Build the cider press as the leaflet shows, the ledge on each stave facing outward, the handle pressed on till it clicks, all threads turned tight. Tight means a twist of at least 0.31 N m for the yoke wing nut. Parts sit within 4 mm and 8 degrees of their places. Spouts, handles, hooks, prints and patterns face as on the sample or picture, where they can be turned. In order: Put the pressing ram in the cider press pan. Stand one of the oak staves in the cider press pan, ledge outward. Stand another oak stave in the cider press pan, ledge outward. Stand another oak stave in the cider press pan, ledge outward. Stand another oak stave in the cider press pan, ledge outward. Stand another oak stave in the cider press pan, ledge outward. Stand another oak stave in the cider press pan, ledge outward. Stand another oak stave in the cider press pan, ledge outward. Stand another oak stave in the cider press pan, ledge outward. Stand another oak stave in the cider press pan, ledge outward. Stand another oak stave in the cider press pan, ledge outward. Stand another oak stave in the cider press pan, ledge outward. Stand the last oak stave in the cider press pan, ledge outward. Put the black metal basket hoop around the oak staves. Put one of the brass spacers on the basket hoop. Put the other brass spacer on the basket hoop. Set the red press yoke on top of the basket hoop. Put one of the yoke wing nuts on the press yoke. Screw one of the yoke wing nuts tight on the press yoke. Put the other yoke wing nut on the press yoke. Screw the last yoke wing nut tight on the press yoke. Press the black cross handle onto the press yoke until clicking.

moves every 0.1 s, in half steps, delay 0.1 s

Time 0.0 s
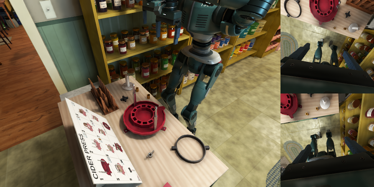C542 R516573483499600500441500581110e485536548 L532573422500600500441500581110e593529380

hold
B502502501
B506507503
B512513505
B518520508
B523526510
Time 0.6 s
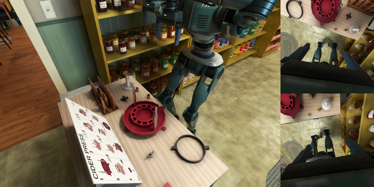C542 R516573475499600499440500580110e484536540 L533573415500600499440500580110e594529374

B527530512
B530534514
B532536515
B533536515
B531534514
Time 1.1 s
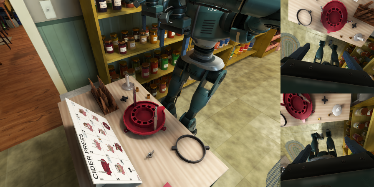C542 R515573447499600500436500577110e480536510 L535573387500600500436500577110e599529350

B529533513
B526530512
B523525510
B517519508
B511512505
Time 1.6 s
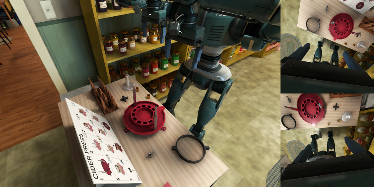C542 R516573425499600500433500574110e478536489 L538573366500600500433500574110e602529333

B505506503
hold
hold
hold
hold
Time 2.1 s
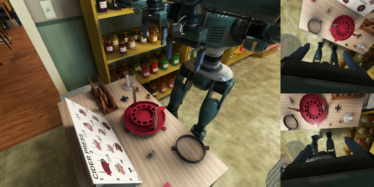C542 R516573422499600500433500574110e478536483 L538573363500600499433500574110e604529328

hold
E494500
E473499
E443499
E416498
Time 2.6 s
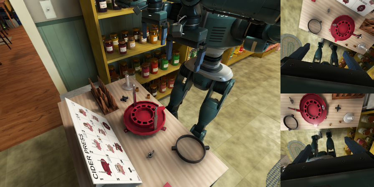C542 R516573422499600500433500574110e478536483 L538573363500600499433500574110e604529328

E406498
E417498
E446499
hold
hold
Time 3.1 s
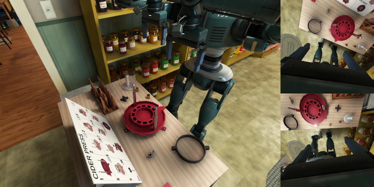C542 R516573421499600500433500574110e478536483 L538573363500600499433500574110e604529328

hold
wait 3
R500502500 L500502500
R500510500e500510500 L500510500e500510500
R500526500e500526500 L500526500e500526500
R500542500e500540500 L500542500e500540500
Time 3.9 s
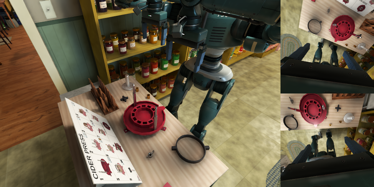C542 R516574421499600500433500574110e478537483 L538573363500600499433500574110e604530328

R500552500e499548502 L500554500e501548498
R500552500e499550502 L500554500e501550498
R500548500e500548500 L500548500e500548500
R500548500e500548500 L500546500e500548500
R500544500e500544500 L500542500e500544500
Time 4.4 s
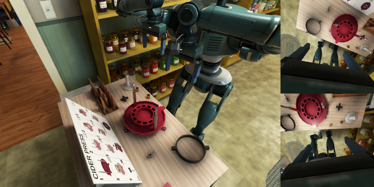C542 R516586422499600500433500574110e478549483 L538586363500600499433500574110e604542328

R500534500e501538498 L500534500e499538502
R500518500e501524498 L500520500e499526502
hold
hold
hold
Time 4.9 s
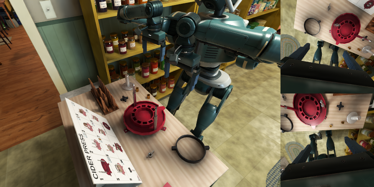C542 R516593421499600500433500574110e478557483 L538593363500600499433500574110e604550328

hold
R495496504500502500460 L515500486
R491494508500504500460 L535498467
R478508519500510500460 L557498443
R463530532500516500460 L574498425
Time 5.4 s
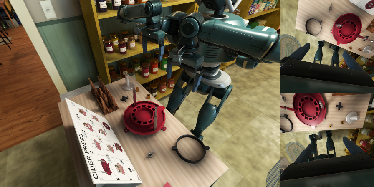C542 R515593422499600500434500575097e478557484 L541593360500600499433500574110e608551327

R446554547500522500466 L586498413e607520478
R436570556500526500500 L591498411e610524484
R432580560500530500500 L587496416e601524492
R431584562500530500500 L578496422e586524498
R431586562502530501500 L559498439e564518501
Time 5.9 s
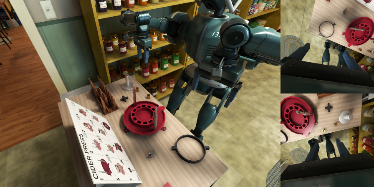C542 R501607434500600499451501587054e479568505 L563593339499600500433499574110e634557321

R431586562502530501500 L540500461
R429586561500530500500 L520500481
R432584560500528500500
R436576556500526500500
R446566547500522500500
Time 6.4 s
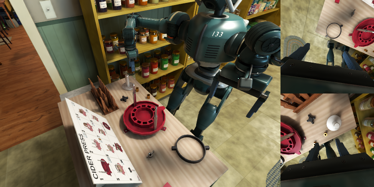C542 R481632452501600500478500598054e491577527 L573592330499600500433500574110e644560322

R460548535500516500500
R473532524501512503500
R487516511
hold
R500500500500500500500
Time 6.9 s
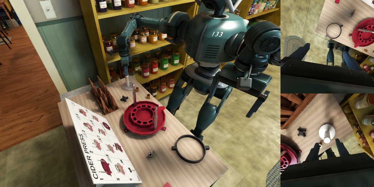C542 R473641459500600500489500599054e493578531 L572592330500600500433500574110e644560322

hold
R500502500
R501518498
R501536498
R500550500
R500554500
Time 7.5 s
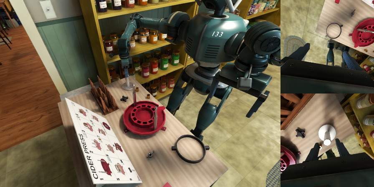C542 R473646459500600500489500599054e493579530 L572592330500600500433500574110e644560322

R500550500
R500542500
R500526500498500499500
hold
hold
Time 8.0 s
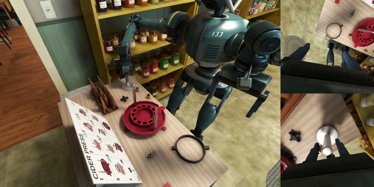C542 R473656459500600500489500599054e491581528 L572592330500600500433500574110e644560322

hold
R500500500500500500460
R500500500500500500460
R500500500500500500460
R500500500500500500460
R500500500500500500466
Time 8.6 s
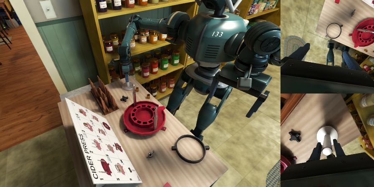C542 R473656459500600500489500599034e492581528 L572592330500600500433500574110e644560322

hold
hold
hold
R500488500
R500468500
R499438497
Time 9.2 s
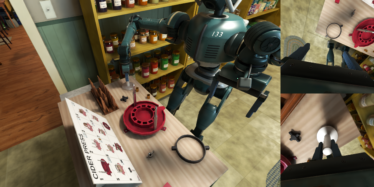C542 R473655459501600500489500599027e492580529 L572592330500600500433500574110e644560322

R500408496
R502386488500498500500
R507378476500496500500
R513380461500494500500
R520386445500492500500e464476450 Le500502500
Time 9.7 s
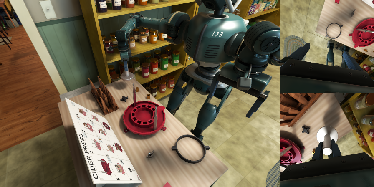C542 R474629456501600500487500599027e492578529 L572592330500600500433500574110e644560322

R525394427500490500500e455466429
R529408413501486503500
R534424402499484502500
R538438395500484500500
R540448389500484500500
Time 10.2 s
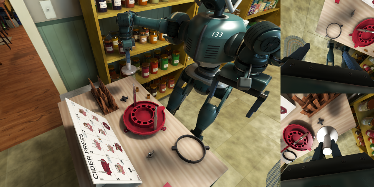C542 R482605434500600500476500597027e481570510 L572592330500600500433500574110e644560322

R541456383500482500500
R543464382498480499500e493462379
R543472382497480501500
R542488384499482502500
R541508383499482502500
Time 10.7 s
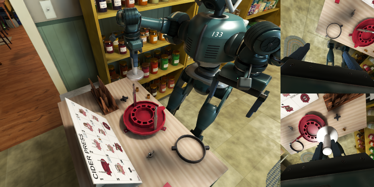C542 R493596404500600500460500592027e477561477 L572592330500600500433500574110e644560322

R538538393500482500500
R532570410498486499500
R524596433498490499500
R514616455499492502500
R507620476
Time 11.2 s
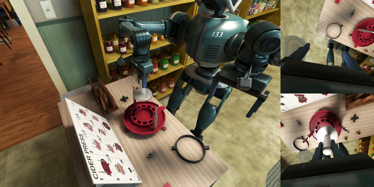C542 R501614379500600500448500585027e482568450 L572592329500600500433500574110e644560322

R502614492500498500500 L500500500
R499592502e497540501
R498566503e497526505
R499534502
R500512500
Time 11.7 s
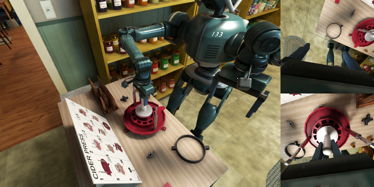C542 R502636378500600500447499585027e481578449 L572592329500600500433500574110e644560322

hold
R502498501
hold
R499500502
R500504500
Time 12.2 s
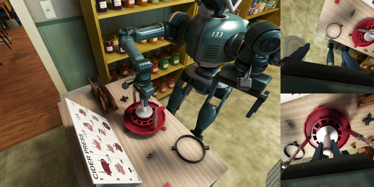C542 R502637378500600500447499585027e481578449 L572592329500600500433500574110e644560322

R502508501
R503510502
R502510501
R500510500
R500508500
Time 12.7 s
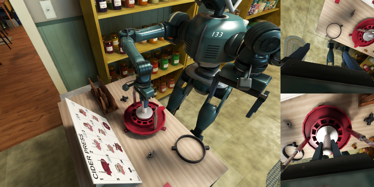C542 R502639378500600500447500585027e481579449 L572592329500600500433500574110e644560322

R502508501
R502510501
R500510500
R500508500
R500508500
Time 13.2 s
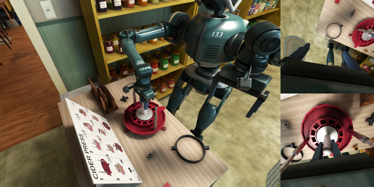C542 R502642378500600501447499585027e482581449 L572592329500600500433500574110e644560322

R500510500
R500510500
R500508500
R500508500
R500510500
